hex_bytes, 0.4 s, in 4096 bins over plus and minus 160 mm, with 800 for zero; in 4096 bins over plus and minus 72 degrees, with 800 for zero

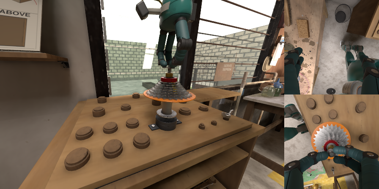R 70 3 255, 0 100 2, -14 -2 99, 9, tips 0 -15 130, 12 11 131, -12 11 131. L -419 -180 -101, 0 100 0, 87 0 50, 126, tips 0 75 145, 12 -74 147, -12 -74 147. Base. Head -30 16. Camera 181, 0 27 96, 100 0 0

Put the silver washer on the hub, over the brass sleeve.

7F47FE88D800800800FFF800800800800800800800800800800800800800800800000800800800800800800800800800800800800800800
